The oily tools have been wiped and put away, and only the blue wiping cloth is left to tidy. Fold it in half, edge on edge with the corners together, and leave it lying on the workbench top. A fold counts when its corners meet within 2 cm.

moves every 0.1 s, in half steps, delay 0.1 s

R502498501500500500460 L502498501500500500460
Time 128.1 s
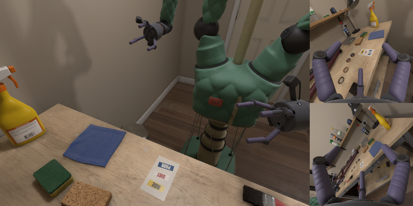C536 R484554438448507415423538551102e539467473 L561574329401507493492492599102e652491352

R495504489503496499460 L488500507498502496460
R483514472507490500460 L467504514496504492460
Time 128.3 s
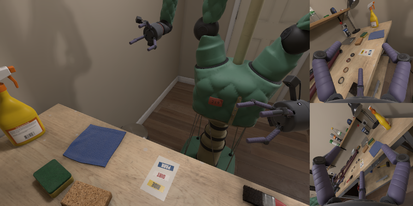C536 R484554437448507415423538551101e539467473 L561575329401507493492492599102e652491352

R466528446516480498500 L434510524490508486500
R452542423523472498460 L407518532485510478460
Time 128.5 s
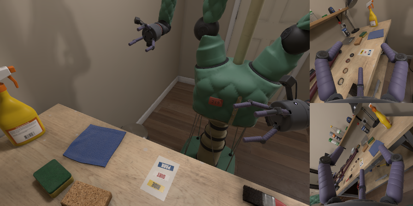C536 R482556433452510413420537548074e537468474 L556576330401511495494495600083e649490352

R443550408527466499460 L389522537482512476460
R440556401530462498500 L383524540482512474469
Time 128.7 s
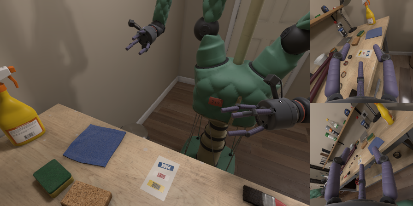C536 R477561426461518410416534543062e533469475 L547578333402517497498500600062e643489353

R439556400530462498500 L381526539482512474500
R439556400530462498500 L381526539482512474500
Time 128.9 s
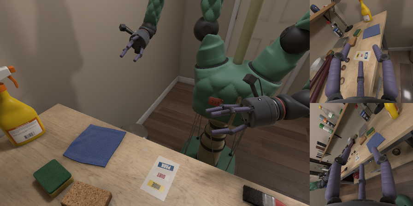C536 R471566417472526407412531535045e526472475 L536580337403525500502506600055e635489354

R440556401530464498500 L382526537482512474500
R440556401530464498500 L383526536482514474500
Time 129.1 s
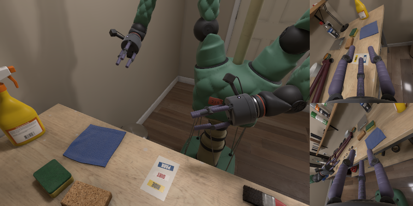C536 R464573406486536408408528525034e519475474 L523584341406534503507512599034e627489355

R442558402530464498500 L384528534482514474500
R442558402530464498500 L384528531482512474500
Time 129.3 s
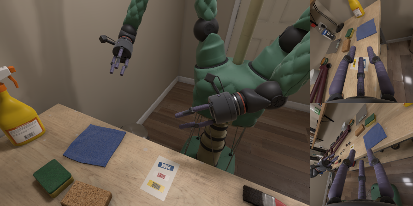C536 R460576400494542409406527519034e511478470 L515586343408540504511516598034e619490357

R442558402530464498500 L385530530480512472500
R443558401529464500500 L383532529480512472500
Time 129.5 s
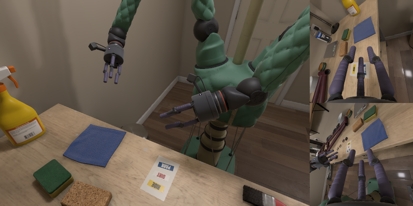C536 R455582391504550413404527511034e503483466 L505589345412547505516520597034e611491359

R445560402529464500500 L384532524482512474500
R445562402529464500500 L385536522482512474500
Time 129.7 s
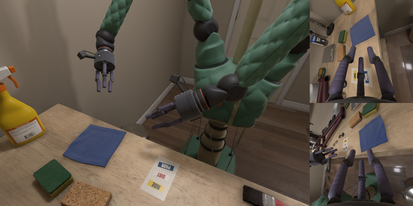C536 R450587383514557419404527502034e496489459 L495592348417555506522524595034e602493361

R452556413527468499500 L396534516483512475500
R462546427522474500500 L417530510484510480500
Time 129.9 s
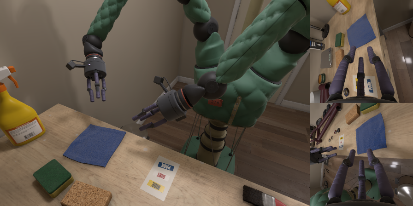C536 R445593374523563426404528494034e489496452 L485595350422562506528527592034e593496363

R472536444517480499500 L433524504488506485500
R478530450514482500500 L443520503490506486500
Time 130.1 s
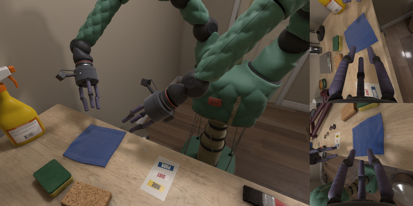C536 R442597369528567431405529489034e486501446 L478598350425566506532529590034e587498364

R479528455514482500500 L447520501492506487500
R479530455513482502500 L452526497490506489500
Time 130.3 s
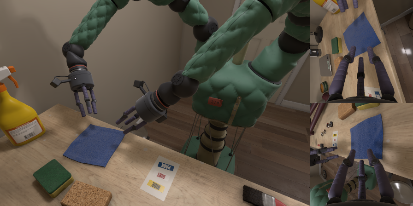C536 R440599365532570436406529485034e483507441 L473600350428569505535529589034e582500365

R481530456512484500500 L454528494492506490500
R482530457512484500500 L459528490492506490500
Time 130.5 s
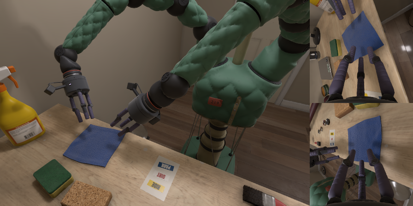C536 R437603360536573442407530481034e481512437 L468603349431572505538531587034e578504365

R482532457513484499500 L464530481490506489500
R486532460513484499500 L473534475492504487500
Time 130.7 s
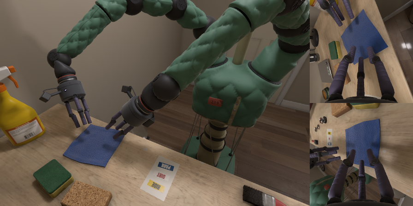C536 R436605357538574445408531478034e480519432 L465605348433574505540531586034e575508366

R493524471 L484524480494502491500
R500510486504494501500
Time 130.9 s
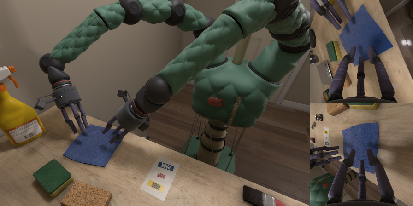C536 R435609354541576450409533475034e479526428 L463609346436576504542531585034e572513366

L504498498
hold
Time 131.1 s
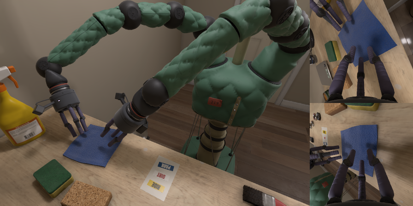C536 R435609353541576450409533475034e479527427 L463609346436577503542532585034e572513366

hold
hold
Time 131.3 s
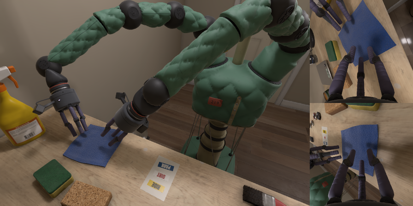C536 R435609354541576450409532474034e479527427 L463609346436577503542532585034e572513366

hold
R505494503
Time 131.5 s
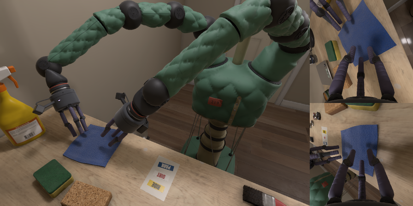C536 R435609354541576450409532475034e479527427 L463609346436577503542532585034e572513366

R507492504 L506494502
hold
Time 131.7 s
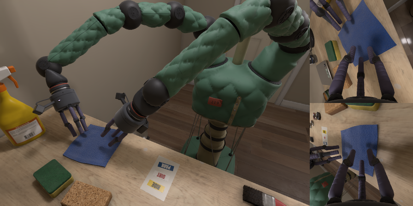C536 R435609354541576450409532475034e479526427 L463609346436577503542532585034e572513366

hold
hold
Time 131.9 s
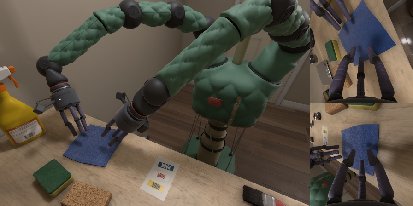C536 R435608354541576450409532475034e479526427 L463609346436577503542532585034e572513366

hold
R503516492500502500500 L502516494500502500500
R500534486500504500500 L500534486500504500500
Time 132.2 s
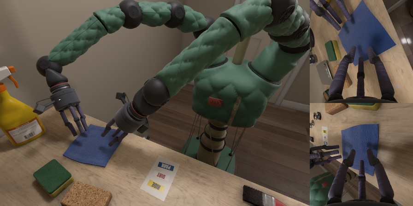C536 R435609354541576450409532475034e479526427 L463609345436577503542532585034e572513366

R500542486 L500542486
R500532493 L499532490
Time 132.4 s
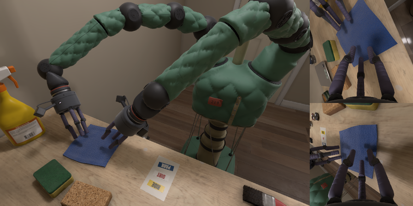C536 R435613352541576450409533476034e478531425 L463614344436577504544531584034e571517365

R503514499499502502500
hold
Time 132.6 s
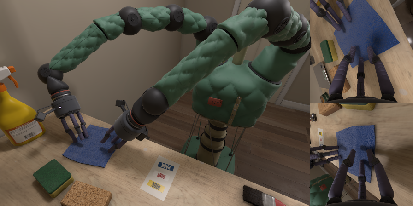C536 R434615352540576449408532476034e478532425 L462614343436577504544532584033e571519364

hold
hold
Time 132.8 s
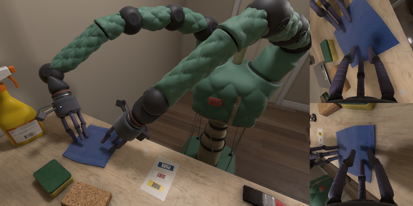C536 R434615352540576449408532476034e478532425 L462614343436576504544532584033e571519364

R502508504500500500490 L506508502500500500490
R501510506500500500490 L508508503500500500490
